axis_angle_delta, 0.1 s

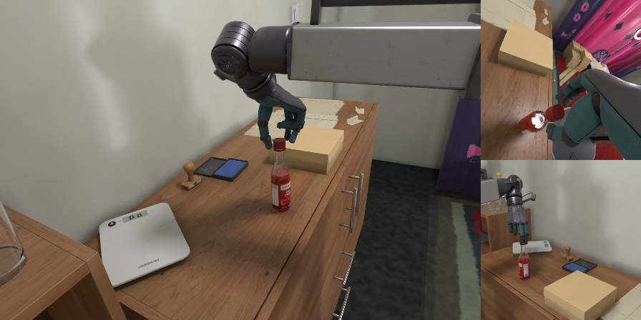R 501 467 188, -1 4 -100, 31 -95 -4, 43, tips 15 18 122, 24 77 123, 6 76 123, -8 30 72, -19 31 66. Camera -62 679 457, 87 -18 -46, -25 -96 -9

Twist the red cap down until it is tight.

position: 0.0 0.1 0.3; rotation: -0.02 -0.02 1.00 2.5; gripper: 4.3; thumb: 0.0 0.0 0.0; index: 0.0 -0.1 0.0; middle: 0.0 0.0 0.0; ring: 0.0 0.1 0.3; little: 0.0 0.1 0.3
